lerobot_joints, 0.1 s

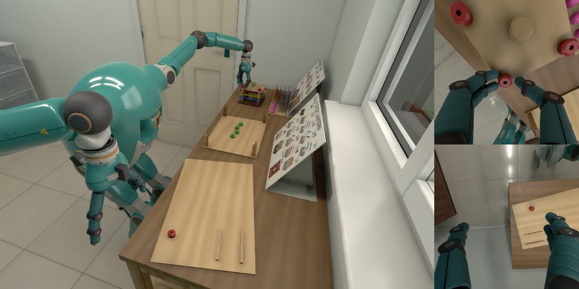R joints 116 122 -67 111 113 -104 -70, 365 -471 251, 0 0 -100, 0 100 0, 126, tips 0 -75 146, 12 74 147, -12 74 147. L joints 36 117 -36 61 -53 77 -70, 386 710 125, 1 0 -100, 79 -62 1, 27, tips 0 23 145, 12 -22 146, -12 -21 146. Torso joints 344. Base. Camera 667 -733 666, -24 78 -57, 95 31 3
{"right_j1.pos": 116.5, "right_j2.pos": 122.1, "right_j3.pos": -67.3, "right_j4.pos": 110.6, "right_j5.pos": 113.0, "right_j6.pos": -104.2, "right_j7.pos": -70.0, "right_grip.pos": 100, "right_thumb_x.pos": 0.0, "right_thumb_y.pos": -74.9, "right_thumb_z.pos": 145.6, "right_index_x.pos": 11.5, "right_index_y.pos": 73.7, "right_index_z.pos": 146.7, "right_middle_x.pos": -11.5, "right_middle_y.pos": 73.6, "right_middle_z.pos": 146.7, "left_j1.pos": 36.0, "left_j2.pos": 116.6, "left_j3.pos": -35.8, "left_j4.pos": 61.1, "left_j5.pos": -52.9, "left_j6.pos": 77.5, "left_j7.pos": -69.8, "left_grip.pos": 21, "left_thumb_x.pos": 0.0, "left_thumb_y.pos": 22.5, "left_thumb_z.pos": 145.4, "left_index_x.pos": 11.5, "left_index_y.pos": -21.6, "left_index_z.pos": 146.1, "left_middle_x.pos": -11.5, "left_middle_y.pos": -21.3, "left_middle_z.pos": 146.2, "t1.pos": 344.2, "forward.pos": 0.0, "left.pos": 0.0, "turn_left.pos": 0.0}

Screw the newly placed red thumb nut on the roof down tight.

{"right_j1.pos": 116.5, "right_j2.pos": 122.1, "right_j3.pos": -67.4, "right_j4.pos": 110.6, "right_j5.pos": 113.0, "right_j6.pos": -104.2, "right_j7.pos": -70.0, "right_grip.pos": 100, "right_thumb_x.pos": 0.0, "right_thumb_y.pos": -74.9, "right_thumb_z.pos": 145.6, "right_index_x.pos": 11.5, "right_index_y.pos": 73.6, "right_index_z.pos": 146.8, "right_middle_x.pos": -11.5, "right_middle_y.pos": 73.6, "right_middle_z.pos": 146.8, "left_j1.pos": 40.4, "left_j2.pos": 116.0, "left_j3.pos": -38.8, "left_j4.pos": 61.1, "left_j5.pos": -54.5, "left_j6.pos": 78.4, "left_j7.pos": -42.1, "left_grip.pos": 21, "left_thumb_x.pos": 0.0, "left_thumb_y.pos": 22.5, "left_thumb_z.pos": 145.4, "left_index_x.pos": 11.5, "left_index_y.pos": -21.7, "left_index_z.pos": 146.1, "left_middle_x.pos": -11.5, "left_middle_y.pos": -21.5, "left_middle_z.pos": 146.1, "t1.pos": 344.1, "forward.pos": 0.0, "left.pos": -0.2, "turn_left.pos": 0.0}
